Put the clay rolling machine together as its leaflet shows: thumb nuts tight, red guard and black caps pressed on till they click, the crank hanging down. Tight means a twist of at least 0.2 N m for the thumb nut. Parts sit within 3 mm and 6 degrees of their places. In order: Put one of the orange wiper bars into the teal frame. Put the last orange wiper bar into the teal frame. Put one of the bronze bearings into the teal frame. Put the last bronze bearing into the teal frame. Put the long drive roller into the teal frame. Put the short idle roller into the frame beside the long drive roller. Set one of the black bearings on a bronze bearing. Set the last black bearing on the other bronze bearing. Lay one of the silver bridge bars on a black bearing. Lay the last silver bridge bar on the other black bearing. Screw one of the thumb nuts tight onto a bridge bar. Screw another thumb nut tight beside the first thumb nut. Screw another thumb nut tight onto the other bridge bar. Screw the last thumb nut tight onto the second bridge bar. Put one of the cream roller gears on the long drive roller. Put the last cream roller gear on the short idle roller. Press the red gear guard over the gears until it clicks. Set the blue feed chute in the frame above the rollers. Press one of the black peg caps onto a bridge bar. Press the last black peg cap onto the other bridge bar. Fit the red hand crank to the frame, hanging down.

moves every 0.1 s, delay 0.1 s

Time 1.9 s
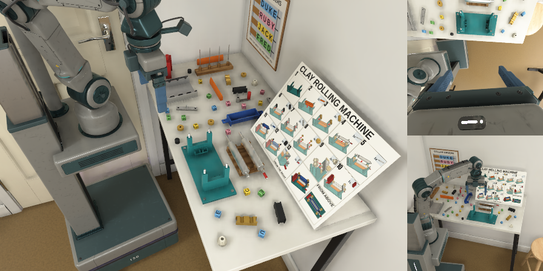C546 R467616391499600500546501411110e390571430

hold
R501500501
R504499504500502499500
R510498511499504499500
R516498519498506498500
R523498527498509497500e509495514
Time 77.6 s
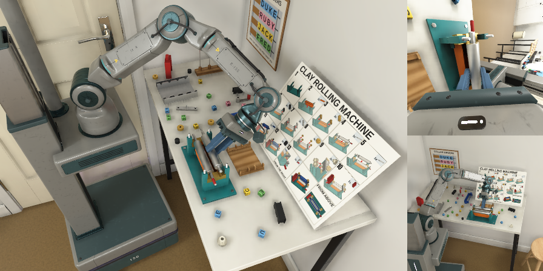C546 R502679403431569477435428478024e477607468

R501504501
R500505501
R499505500
R500504500
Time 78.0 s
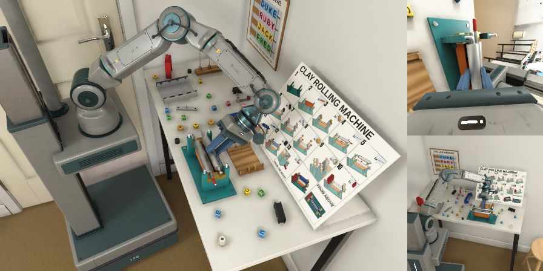C546 R502681404431569477435428478024e478608468

R501504500
R500505500
R500505500
R500504500
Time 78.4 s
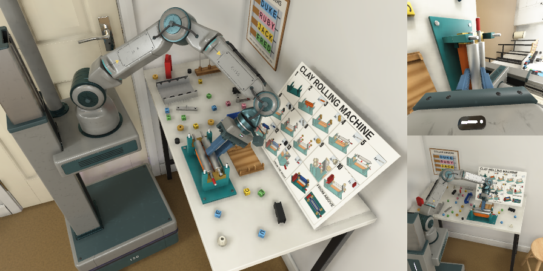C546 R502683404431569477435428478024e478609468

R500503500
hold
hold
R500500500500501500515
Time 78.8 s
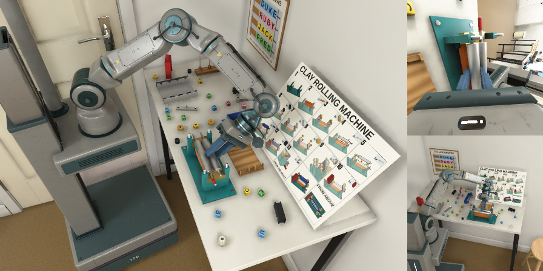C546 R502684404431569477435428478024e479610468

R500500500500501500508
hold
hold
R500499501
R505495502500499500500
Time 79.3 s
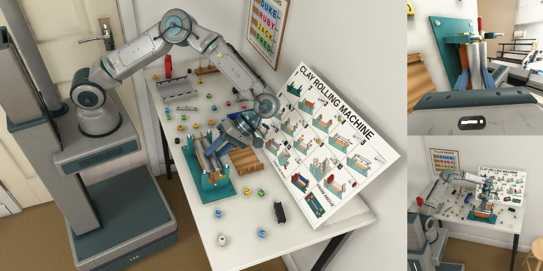C546 R502684404431569477435428478032e479610468

R509490503
R509490503
R506493502
R503497501
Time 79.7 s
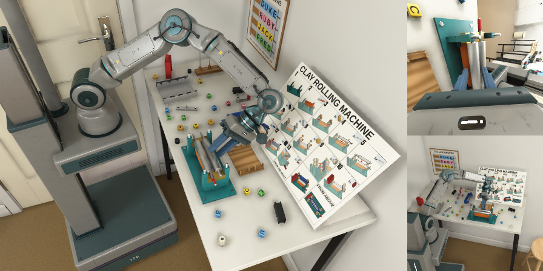C546 R505681405431569477435428478032e479610468

hold
hold
R503492508505496498500
R506485519510491496500
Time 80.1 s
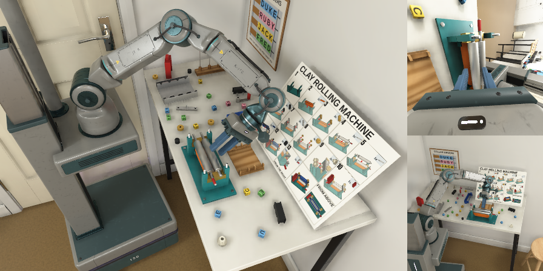C546 R506680405431569477435428478032e479610468

R510487537514487494500
R514496552516485494500
R517500560516483493500
R517501561516482492500
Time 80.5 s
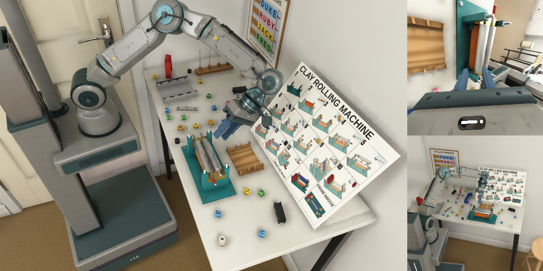C546 R510676419441578480436439453032e472601472

R517501561516482492500
R517502560515481492500
R517502560514480491500
R517501560513480491500
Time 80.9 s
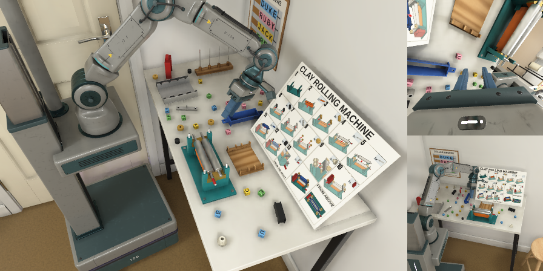C546 R517677446455588484448460425032e464594478

R517501561512480491500
R518501561511479490500
R518501561510479490500
R517501560510478490500
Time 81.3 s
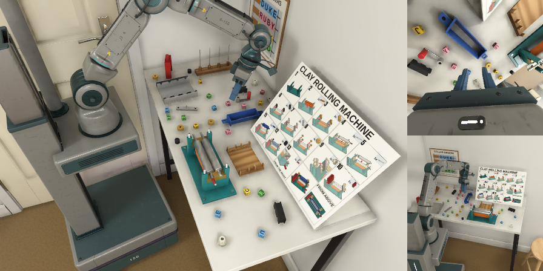C546 R525677472472595490470481406032e459590483

R518501560509478489500
R517503558507478489500
R514516548506479489500
R511529533505481490500
